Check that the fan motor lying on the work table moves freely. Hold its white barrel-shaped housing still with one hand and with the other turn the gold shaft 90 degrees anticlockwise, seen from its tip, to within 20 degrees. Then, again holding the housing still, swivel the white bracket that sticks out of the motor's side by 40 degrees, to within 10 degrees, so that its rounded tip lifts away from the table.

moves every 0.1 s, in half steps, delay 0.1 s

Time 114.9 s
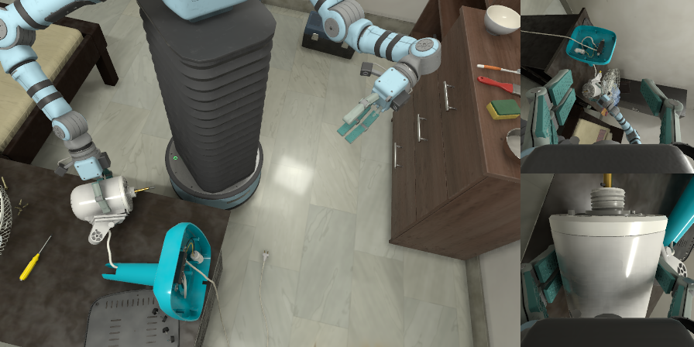C561 R410723346522585452524447418105e369635409 L561642358429538441472408474088e566635438

R551490548504522498500
R553488544502522497500
R553488544503522495500
R557486545505522496500
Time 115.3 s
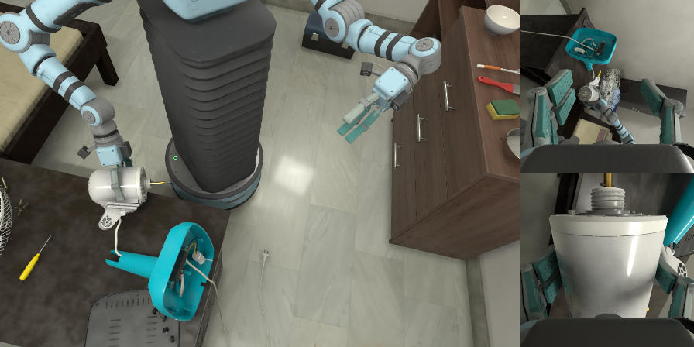C561 R420722355513586451509450414105e370644417 L561642358429538441472408474088e566636438

R557488542504520498500
R549488535502516497500
R535490527502512497500
R519492515502506497500
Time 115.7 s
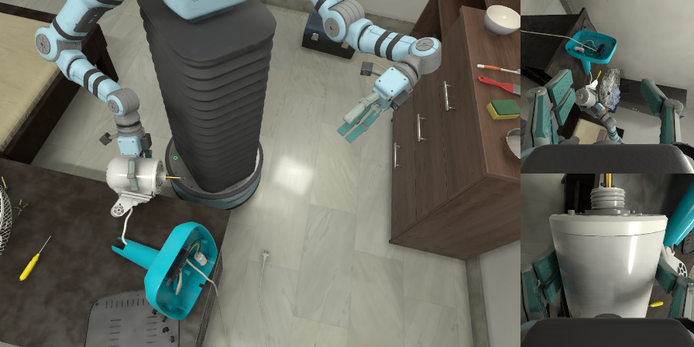C561 R431721363506588453497453412105e380660428 L561642358429538441472408474088e566636438

hold
hold
hold
R516488505501508498500
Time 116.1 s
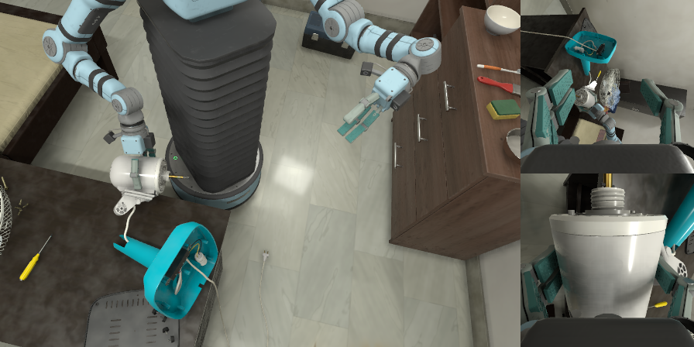C561 R432721364506588454495454411105e383663429 L561642358429538441472408474088e566636438

R530486504504516498500
R545484503505522496500
R553484500506526497500
R558482499507528495500
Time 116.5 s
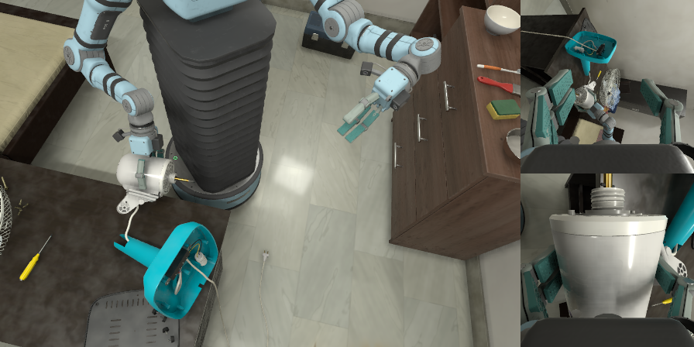C561 R438721364501590457483458411105e392670430 L561642358429538441472408474088e566636438

R559482497508530493500
R559482495507530492500
R555480493507528492500
R554480490507526492500
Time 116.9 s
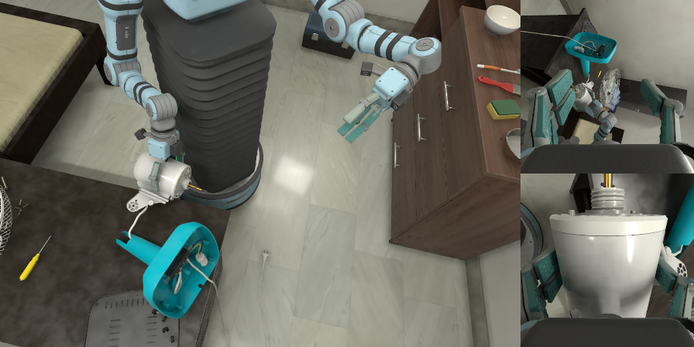C561 R450719362494593465462465414105e415681429 L561642358429538441472408474088e566636438

R555480485507528492500
R552480482507528492500
R550482481505528491500
R550484478502528492500
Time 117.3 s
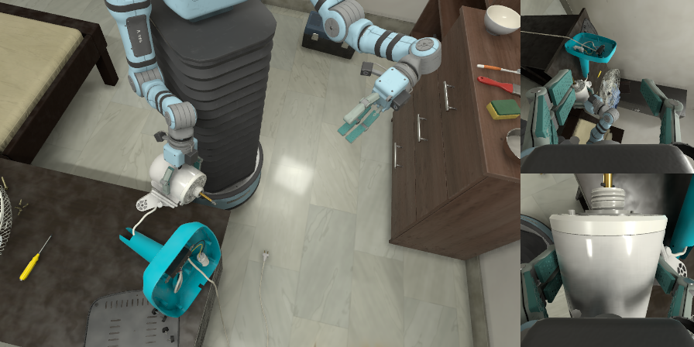C561 R461717358490596474443473423105e433682422 L561642358429538441472408474088e566636438

R549484475501528494500
R548484472500528493500
R546484473499526495500
R538484478499520495500
